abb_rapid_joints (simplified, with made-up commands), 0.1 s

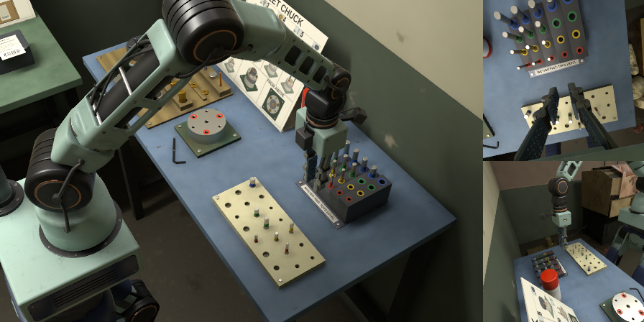R joints 28 38 25 104 -22 42 9, 521 -69 113, 2 1 -100, 0 -100 -1, 22. Torso joints 400. Base. Camera -52 -704 1080, 35 58 -74, 85 -52 -1
MoveAbsJ [27.9,38.0,25.4,103.9,-22.2,42.1,9.4], v10, fine, tool0;
g_MoveTo 21.6;
Set_torso [400.0];
Set_base [0.0,0.0,0.0];

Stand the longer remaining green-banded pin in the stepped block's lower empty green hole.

MoveAbsJ [29.6,32.9,25.3,114.8,-21.8,36.5,9.8], v500, fine, tool0;
Set_base [-0.1,0.0,0.0];
